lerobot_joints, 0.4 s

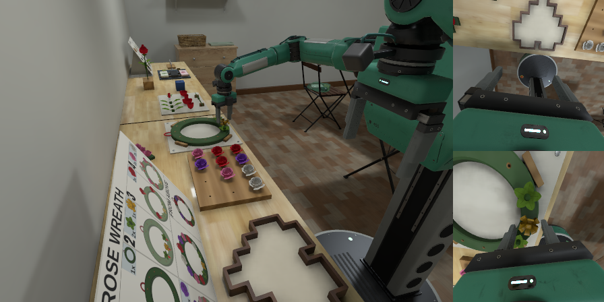R joints 55 84 -68 98 84 -78 78, 486 -574 60, 0 0 -100, -90 -45 0, 54. L joints 106 52 -80 128 -67 102 -100, 409 198 326, 0 0 -100, 0 -100 0, 110. Torso joints 576. Camera 715 477 520, -19 -84 -51, -98 22 1
{"right_j1.pos": 55.4, "right_j2.pos": 83.5, "right_j3.pos": -67.8, "right_j4.pos": 98.5, "right_j5.pos": 84.2, "right_j6.pos": -78.1, "right_j7.pos": 78.4, "right_grip.pos": 49, "left_j1.pos": 106.4, "left_j2.pos": 51.5, "left_j3.pos": -79.6, "left_j4.pos": 127.9, "left_j5.pos": -67.4, "left_j6.pos": 101.6, "left_j7.pos": -100.4, "left_grip.pos": 100, "t1.pos": 576.1}

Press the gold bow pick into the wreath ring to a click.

{"right_j1.pos": 55.9, "right_j2.pos": 83.9, "right_j3.pos": -67.2, "right_j4.pos": 99.2, "right_j5.pos": 84.5, "right_j6.pos": -79.2, "right_j7.pos": 78.7, "right_grip.pos": 49, "left_j1.pos": 106.4, "left_j2.pos": 51.5, "left_j3.pos": -79.6, "left_j4.pos": 127.9, "left_j5.pos": -67.4, "left_j6.pos": 101.6, "left_j7.pos": -100.4, "left_grip.pos": 100, "t1.pos": 576.1}
